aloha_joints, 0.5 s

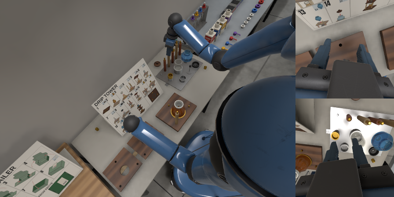R joints 10 25 84 4 -102 -26, 600 -289 231, 13 5 -99, 30 -95 -1, 34. L joints 4 -3 100 11 -81 -34, 485 202 131, 30 -17 -94, -50 -87 0, 61. Torso joints 763. Base. Camera 144 336 988, 40 -31 -86, -76 -63 -12
[0.072, -0.046, 1.752, 0.196, -1.418, -0.593, 0.64, 0.168, 0.431, 1.469, 0.069, -1.780, -0.453, 0.36, 0.763, 0.000, 0.000, 0.000]

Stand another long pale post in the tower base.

[0.074, -0.046, 1.753, 0.197, -1.418, -0.594, 0.64, 0.246, 0.600, 1.063, 0.067, -1.545, -0.512, 0.36, 0.763, 0.000, 0.000, 0.000]
